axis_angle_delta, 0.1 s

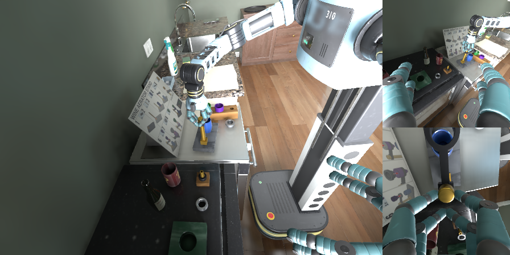R 512 4 182, 0 0 -100, -95 31 0, 23, tips 19 -20 130, 19 20 131, -19 5 130, -19 -6 130. L 323 466 400, 64 -68 -36, -69 -71 11, 112, tips 19 66 131, 19 -66 131, -19 -66 131, -19 66 131. Base. Camera 470 578 677, 11 -73 -67, -99 -1 -15

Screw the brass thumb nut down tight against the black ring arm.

right position: 0.2 -0.1 0.0; rotation: -0.01 0.01 -1.00 4.2; gripper: 0.6; thumb: 0.0 2.7 -1.4; index: 0.0 -3.9 -2.5; middle: 0.0 -3.5 -2.9; ring: 0.0 3.5 -2.9
left rotation: 0.85 -0.52 -0.06 0.1
base: 0.0 0.0 0.0
